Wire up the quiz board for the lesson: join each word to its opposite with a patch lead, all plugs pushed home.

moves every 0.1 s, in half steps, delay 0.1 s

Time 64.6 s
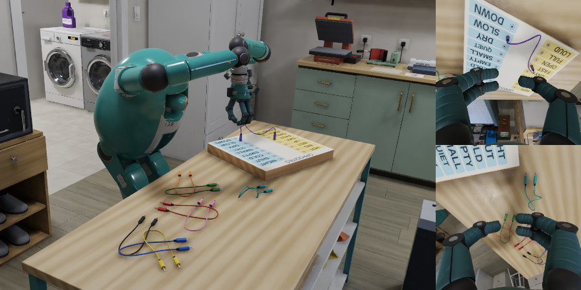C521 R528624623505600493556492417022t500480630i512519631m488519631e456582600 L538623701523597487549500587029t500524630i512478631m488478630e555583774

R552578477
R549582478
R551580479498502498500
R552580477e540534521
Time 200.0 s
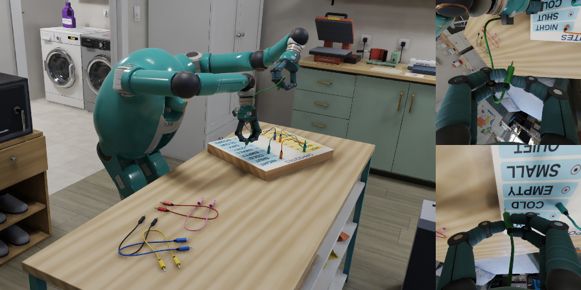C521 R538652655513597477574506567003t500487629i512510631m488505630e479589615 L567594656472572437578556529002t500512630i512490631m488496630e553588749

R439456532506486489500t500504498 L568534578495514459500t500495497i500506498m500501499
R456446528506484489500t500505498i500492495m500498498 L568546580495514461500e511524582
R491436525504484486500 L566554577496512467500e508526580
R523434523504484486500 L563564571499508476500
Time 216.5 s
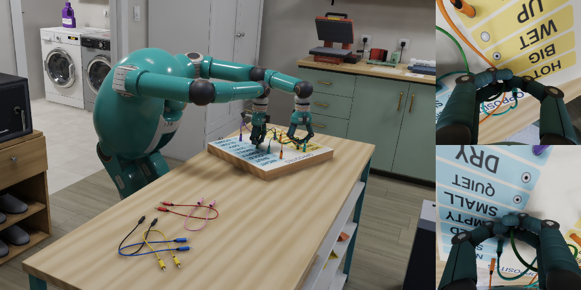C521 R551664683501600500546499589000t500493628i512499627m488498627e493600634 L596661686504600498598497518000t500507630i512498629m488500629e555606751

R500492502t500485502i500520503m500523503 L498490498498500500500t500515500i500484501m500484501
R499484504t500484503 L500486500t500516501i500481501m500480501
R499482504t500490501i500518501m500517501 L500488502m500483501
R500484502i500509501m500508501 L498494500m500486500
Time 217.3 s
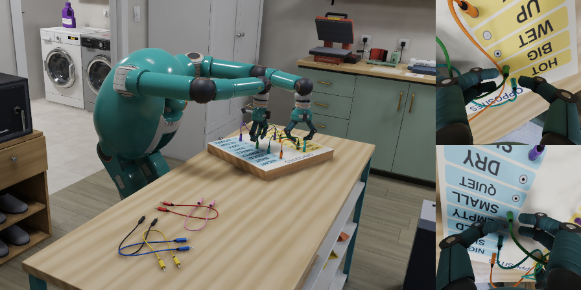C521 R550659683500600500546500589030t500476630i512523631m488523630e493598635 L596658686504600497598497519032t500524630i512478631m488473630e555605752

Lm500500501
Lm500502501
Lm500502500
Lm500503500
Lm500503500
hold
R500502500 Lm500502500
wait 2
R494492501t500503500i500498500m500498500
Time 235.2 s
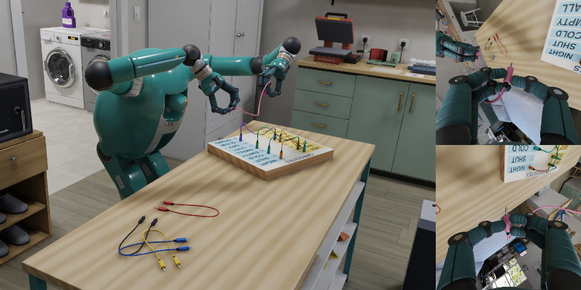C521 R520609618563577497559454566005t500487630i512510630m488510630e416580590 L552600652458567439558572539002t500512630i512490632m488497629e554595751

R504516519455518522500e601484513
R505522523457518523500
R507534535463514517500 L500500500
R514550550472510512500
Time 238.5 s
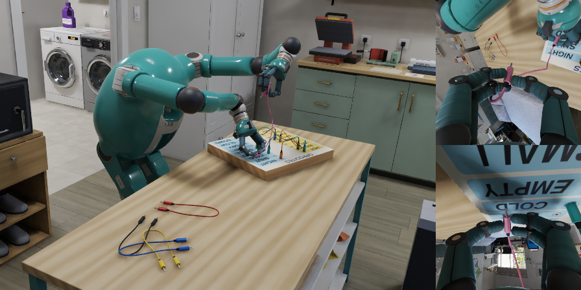C521 R548664652542577451576500565012t500484630i512513631m488513631e484604619 L552600652458567439558572539001t500512630i512490632m488497629e555595751

Rt500493500
hold
hold
hold
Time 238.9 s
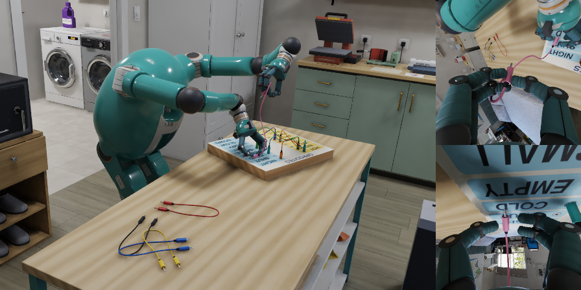C521 R548664652542577451576500565029t500476630i512522631m488522631e484604619 L552600652458567439558572539001t500512630i512490632m488497629e555595751

Rt500501500
hold
hold
R500498502502500502500e500492500 L498494498
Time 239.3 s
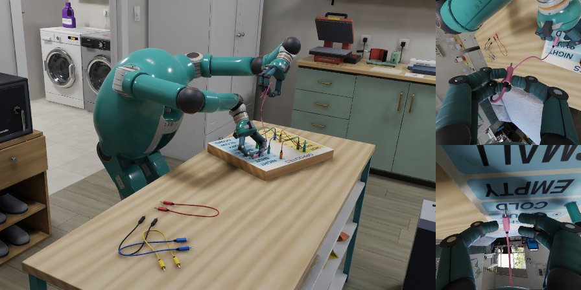C521 R548664652542577451576500565029t500476630i512523631m488523631e484604619 L552600652458567439558572539001t500512630i512490632m488497629e555595751

R497496504507500507500e497490496 L495482495
R496494503515500512500 L491472493
R493494505520500515500 L491470491
R493494507522500517500 L491470491
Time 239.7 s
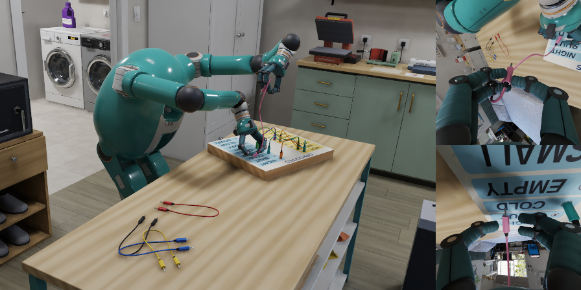C521 R548664653538581456576500565029t500477630i512523631m488523631e483602618 L551596651458567439558572539001t500512630i512490632m488497629e554592749

R493492507522500519500 L491472493
R493492507520500519500 L495478495
R495494505518500515500
R496496503515500512500 L498498500
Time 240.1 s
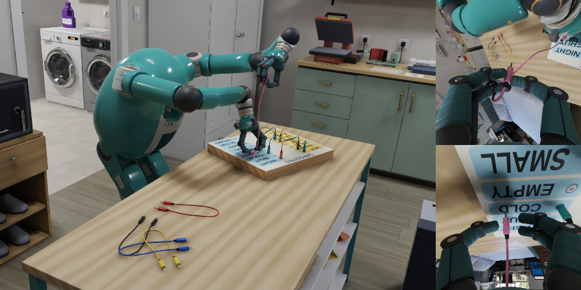C521 R546662655525592471576500565029t500477630i512523631m488523631e481602616 L549590649458567439558572539001t500512630i512490632m488497629e553589747

R497498504511500510500
R498498502507500507500
R500498502504500503500
hold
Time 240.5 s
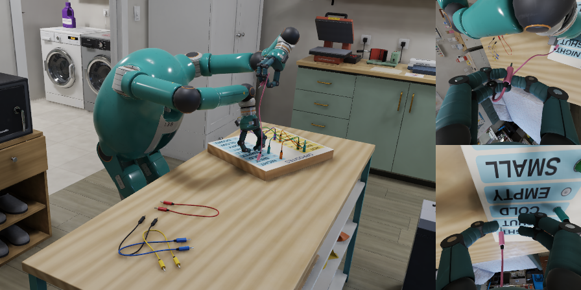C521 R545662656519596478576500565029t500477630i512523631m488523631e481602616 L549590649458567439558572539001t500512630i512490632m488497629e553589746

R500500500
hold
hold
hold
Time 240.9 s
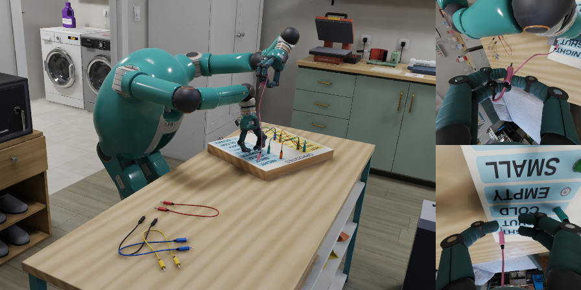C521 R545662656519596478576500565029t500477630i512523631m488523631e481602615 L549590649458567439558572539001t500512630i512490632m488497629e553589746

R500498482492502501500
R503498464484504502500
R512500453485504504500
R522502453490504503500
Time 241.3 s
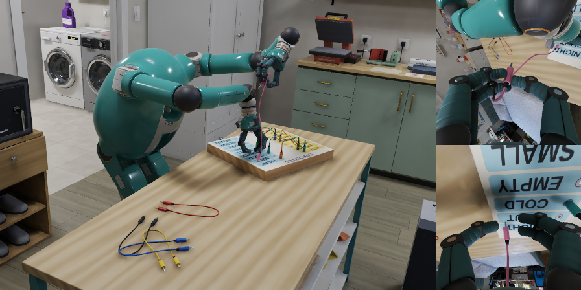C521 R546661651518594471577505564029t500477630i512523631m488523631e481601616 L549590649458567439558572539001t500512630i512490632m488497629e553589746

R526504457e502494502
R524506469
R515502482
R505502495
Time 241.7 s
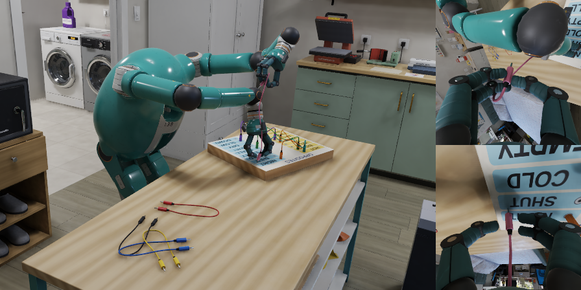C521 R550662643516593468578508562029t500477630i512523631m488523631e481600616 L549590649458567439558572539001t500512630i512490632m488497629e553589747

hold
hold
hold
Rt500505500i500495500m500495500
R502500500
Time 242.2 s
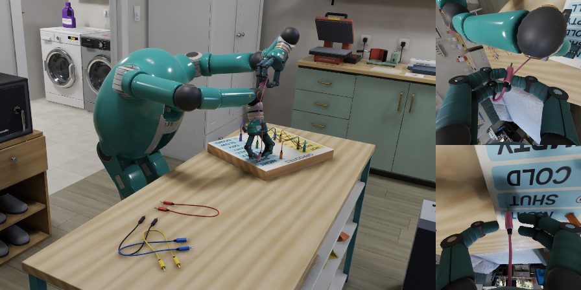C521 R551662642517593467578508562029t500477630i512523631m488523631e481601616 L549590649458567439558572539001t500512630i512490632m488497629e553589747

Ri500495500m500495500
R502500502t500503500i500495500m500495500
Ri500495500m500495500
Rt500503500i500495500m500495500
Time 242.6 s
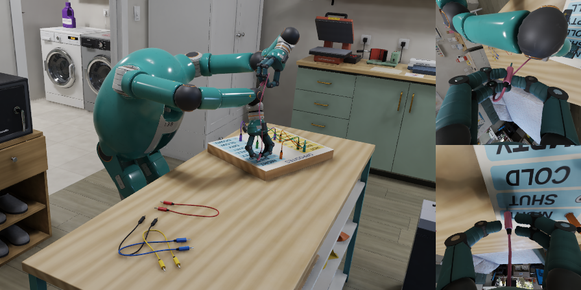C521 R551662642517593467578508562018t500482630i512517631m488517631e481601616 L549590649458567439558572539001t500512630i512490632m488497629e553589746

Rt500503500i500495500m500495500
Rt500504500i500495500m500495500
Rt500504500i500495500m500495500
Rt500504499i500495500m500495500
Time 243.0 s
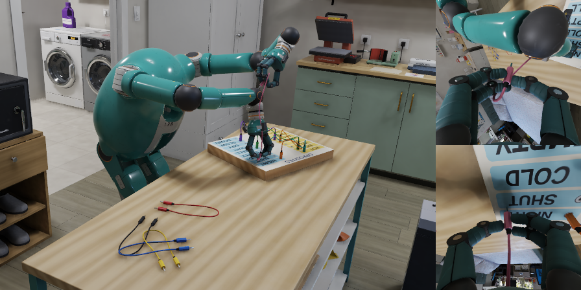C521 R551662642517593467578508562009t500485630i512511631m488511631e482601617 L549590649458567439558572539001t500512630i512490632m488497629e553589746

Rt500500499i500499500m500495500
Rt500500499i500499499m500500499
Rt500503498i500497498m500499499
Rt500506497i500495497m500498498
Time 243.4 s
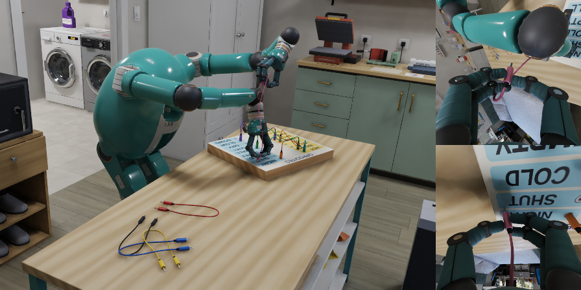C521 R551662642517593467578508562005t500486630i512510631m488507630e482601617 L549590649458567439558572539001t500512630i512490632m488497629e553589746

Rt500507496i500494496m500496497
Rm500497498
Rt500504498i500494497m500499500 L502500498
R500498500 L513504496
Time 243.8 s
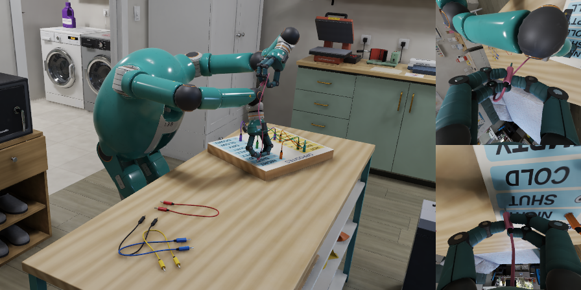C521 R551662642517593467578508562003t500488629i512510631m488505628e482601617 L549590649458567439558572539001t500512630i512490632m488497629e553589746

R498492500i500493497 L523512491
R492474497 L541526481
R486456496 L553540477
R473438494 L562558490
